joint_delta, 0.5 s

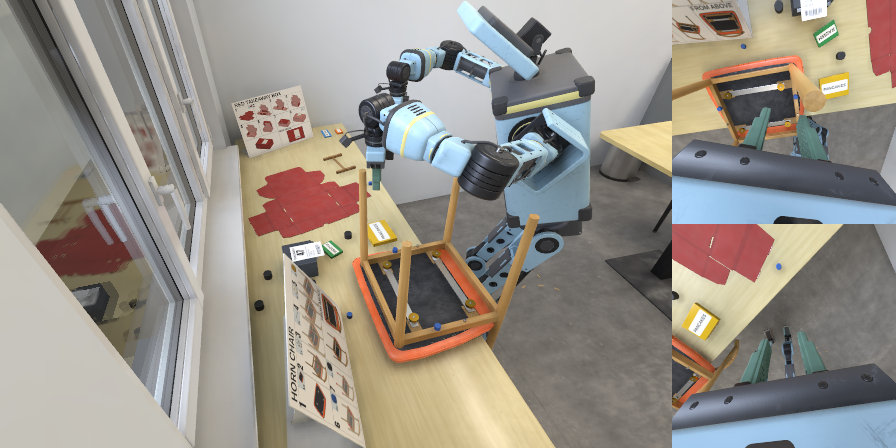R joints 123 38 -98 100 103 -90 62, 482 -176 321, -1 0 -100, -1 -100 0, 38. L joints 140 64 -107 99 106 -101 41, 450 396 394, -1 0 -100, 13 -99 0, 38. Torso joints 473. Base. Camera 279 1262 945, 26 -74 -62, -96 -28 -6

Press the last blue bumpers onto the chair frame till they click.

R421460459391442571428500 L422543470376427562362500 B500500500
